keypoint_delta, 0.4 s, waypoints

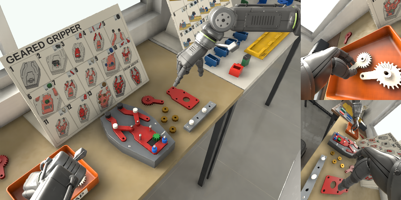R 126 563 635, 0 100 0, -87 0 -49, 60, tips 13 -10 103, 13 87 104, 6 37 62, -8 33 56, -18 32 50. L -261 685 316, 0 100 0, 96 0 -27, 11, tips 13 -28 104, 20 -51 105, 5 -51 105, -9 -36 47, -18 -35 43. Base. Camera 701, 1 72 69, 100 -1 0

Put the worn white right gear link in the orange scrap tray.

R500500501480501488519501510t500515493i500486491m500500499r500501499l501500498 L500501501505500497496500499t500501500i500498500m500498500r501501501l501501501 B500500500
